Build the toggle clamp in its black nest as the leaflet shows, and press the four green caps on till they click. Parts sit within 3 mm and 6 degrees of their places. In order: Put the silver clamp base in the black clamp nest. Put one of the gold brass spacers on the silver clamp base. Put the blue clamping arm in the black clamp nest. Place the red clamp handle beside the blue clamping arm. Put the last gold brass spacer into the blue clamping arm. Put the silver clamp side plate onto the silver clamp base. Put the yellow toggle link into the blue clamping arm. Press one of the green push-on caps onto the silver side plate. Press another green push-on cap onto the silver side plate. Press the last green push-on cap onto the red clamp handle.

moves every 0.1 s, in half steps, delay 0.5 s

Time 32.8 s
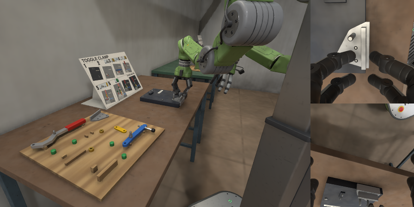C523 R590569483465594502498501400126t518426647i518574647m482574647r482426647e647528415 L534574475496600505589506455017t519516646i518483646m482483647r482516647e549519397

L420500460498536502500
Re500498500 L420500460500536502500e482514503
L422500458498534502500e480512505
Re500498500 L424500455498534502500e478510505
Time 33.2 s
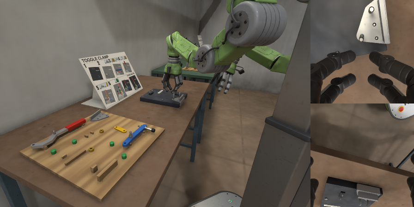C523 R590569483465594502498501400126t518426647i518574647m482574647r482426647e647528415 L516571471499600505575504434017t519516646i518483646m482483647r482516647e546519397

L424500451498534500500
L426500449500534500500
L428498445498534502500
L431498443498534502500
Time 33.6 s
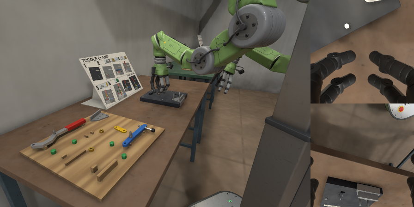C523 R590569483465594502498501400126t518426647i518574647m482574647r482426647e647527415 L501571464500600505558504419017t519516646i518483646m482483647r482516647e544521398

L431500441498532502500
L435500439500532502500
L437500437500534502500
L439498435498534502500
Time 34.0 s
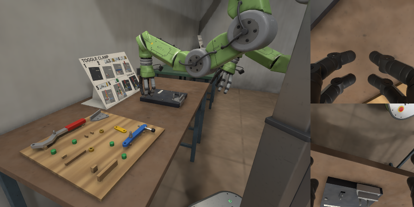C523 R590569483465594502498501400126t518426647i518574647m482574647r482426647e647527415 L485571455502600504537503407017t519516646i518483646m482483647r482516647e538522399

L441498433498532504500
L443498431498532504500
L443498429498532502500
L445498425498532502500
